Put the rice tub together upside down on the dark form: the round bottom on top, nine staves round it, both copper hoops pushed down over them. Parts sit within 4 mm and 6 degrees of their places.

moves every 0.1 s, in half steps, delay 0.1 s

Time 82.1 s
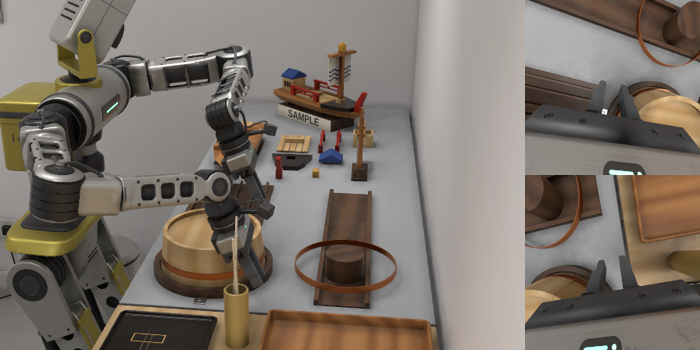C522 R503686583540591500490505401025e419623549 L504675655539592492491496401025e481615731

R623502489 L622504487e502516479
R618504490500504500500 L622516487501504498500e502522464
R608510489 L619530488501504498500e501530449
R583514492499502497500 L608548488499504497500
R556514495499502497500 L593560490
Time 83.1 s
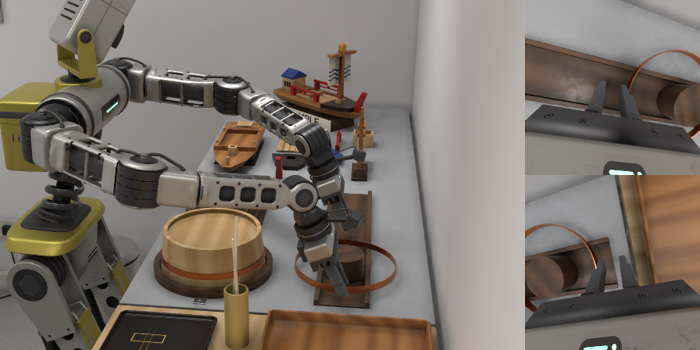C522 R537689581541591499487504401025e445627567 L547689651539591490486495401025e480629711

hold
hold
R500508500 L500508500
R500516500 L500516500
R500528500 L498528499
R499534502 L497536497501500498500
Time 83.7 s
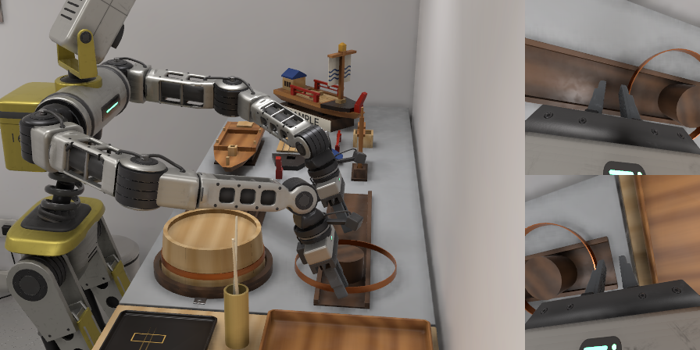C522 R537691580541591498487504401025e445628567 L547691651539591490486495401025e480631711

R501528509 L497530492
R503518514 L497518486
R502510516 L498508484
R501504518 L499502482
R501500513 L499500487
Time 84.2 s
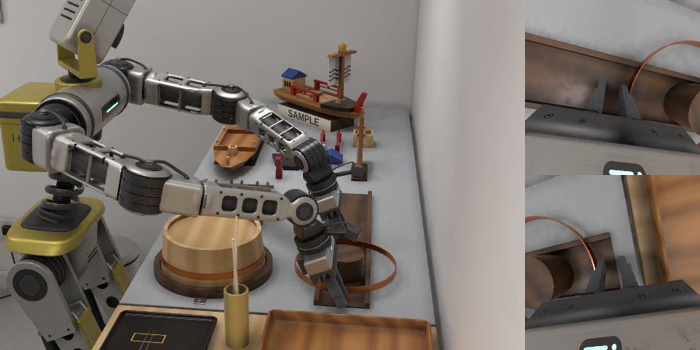C522 R537697583541591498486504401024e446630569 L546697648540591491486496401024e478634706

R502498512500500500500 L496500488
hold
hold
R502492512 L496492490
R500482511 L494482489
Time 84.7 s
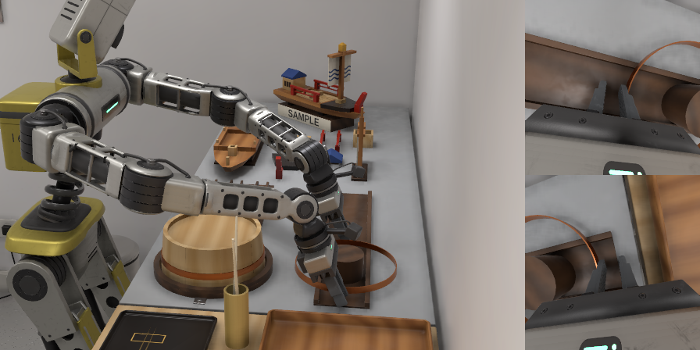C522 R537697584541591497485503401023e446630569 L546697647540591492487497401023e478633706

R491458511 L484458491e510470519
R477436514 L471436493e514456534
R459420516 L450422495e515446547
R441416517503496499500 L431418496497500501500
R431416517503494499500 L418418495
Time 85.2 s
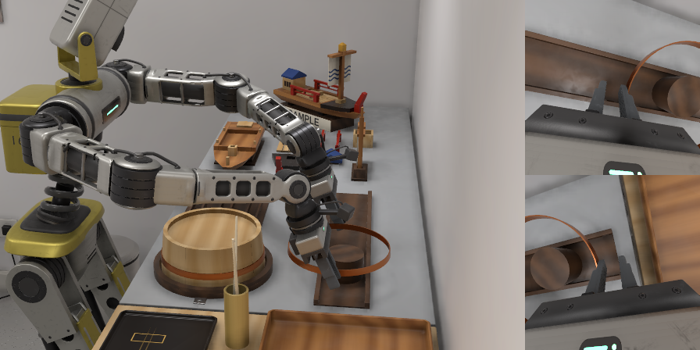C522 R530682584541591496485503401023e439622561 L539682648541591492487497401023e481622716

R424426517 L413426497497500501500
R422444518 L413444497
R421464520504494501500 L412464499497500503500
R423482519e443490471 L410482498e499474519
R423492519 L410494498497500501500e498480514
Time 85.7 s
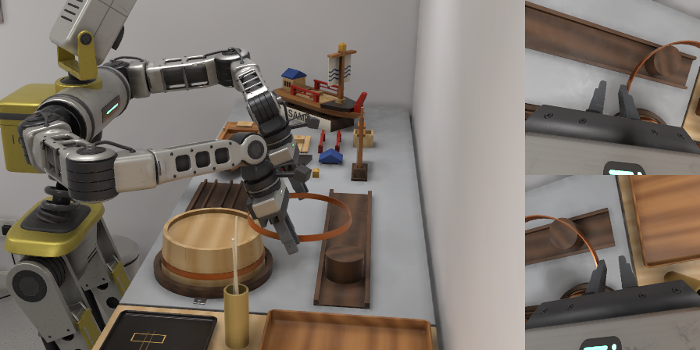C522 R509668586540591497488503401023e423617551 L516668650540591493489497401023e481612725

R422498518503496499500 L412498499497498501500
R419500519504494500500 L412498499
R422498518504494500500 L413498497496500500500
R422498518 L413498497496500500500
R423506519 L415504498497500501500e498490488
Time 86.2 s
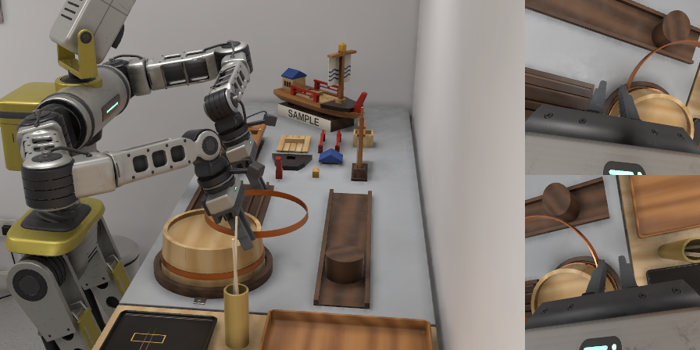C522 R488668588541591498490503401023e406618545 L493668652541591494492497400023e481610726

R428514518504494501500 L418514499497500501500
R437522518 L430520498
R450524517503496499500 L446522495496500500500
R466520514 L464518494
R482512512 L479512494
